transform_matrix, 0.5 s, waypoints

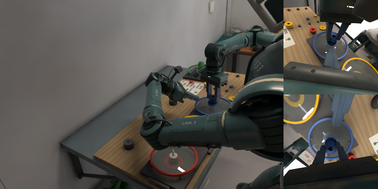R 327 -185 949, 0 0 -100, 91 -41 0, 34. L 384 -133 958, -59 -59 -55, -71 71 0, 0. Base. Camera 17 674 1478, 56 -68 -48, -81 -58 -12
right matrix: 0.412 0.911 -0.002 0.327 0.911 -0.412 -0.001 -0.185 -0.002 -0.001 -1.000 0.949; gripper: 0.034
left matrix: -0.385 -0.707 -0.593 0.384 -0.386 0.707 -0.593 -0.133 0.838 0.000 -0.545 0.958; gripper: 0.000
base: 0.000 0.000 0.000

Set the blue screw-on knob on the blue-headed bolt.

right matrix: 0.911 0.413 0.002 0.327 0.413 -0.911 -0.004 -0.186 0.000 0.005 -1.000 0.947; gripper: 0.000
left matrix: -0.385 -0.708 -0.593 0.384 -0.386 0.707 -0.593 -0.133 0.839 0.001 -0.545 0.958
